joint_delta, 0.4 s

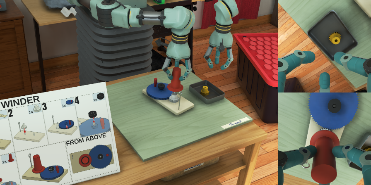R joints 90 -2 -83 50 -134 118 102, 605 26 152, 0 0 -100, 0 100 0, 29, tips 0 -23 145, 19 11 145, -21 11 146. L joints 99 30 -100 71 -115 107 -88, 605 216 163, -1 0 -100, -7 -100 0, 35, tips 0 26 146, 23 -13 147, -22 -13 146. Torso joints 336. Base. Camera 1715 -678 925, -75 37 -55, 42 91 3

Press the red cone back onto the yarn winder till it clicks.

R477502520516462506507485t500510496i481492489m519492490 L487502523500476517494500t500500500i500500500m500500500 T501 B500500500
